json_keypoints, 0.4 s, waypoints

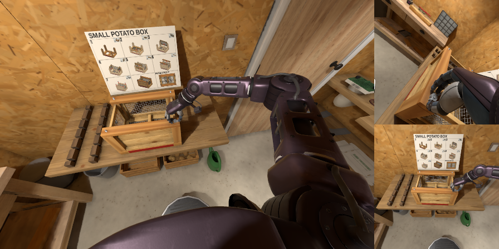R 484 -32 236, 0 -1 -100, 9 100 -1, 23, tips 12 21 105, 20 56 106, 5 57 106, -8 34 55, -18 33 50. Base. Head -11 54. Camera 123 -17 701, 57 -11 -81, -20 -98 0
{"arm": {"points": [484.7, -31.3, 355.6, 482.4, -53.6, 235.8, 486.5, -10.6, 235.5], "thumb": [12.4, 21.1, 104.7], "index": [20.3, 56.4, 105.7], "middle": [5.4, 57.3, 105.9], "ring": [-8.2, 33.8, 55.1], "little": [-18.2, 32.9, 49.8]}, "base": [0.0, 0.0, 0.000], "head": [-0.199, 0.950]}

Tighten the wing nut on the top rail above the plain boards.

{"arm": {"points": [485.1, -29.7, 355.7, 478.1, -37.5, 235.8, 491.0, -22.2, 235.7], "thumb": [15.3, 45.3, 95.7], "index": [18.3, 42.1, 100.6], "middle": [4.5, 41.3, 98.5], "ring": [-8.2, 33.8, 51.8], "little": [-17.2, 32.9, 47.8]}}
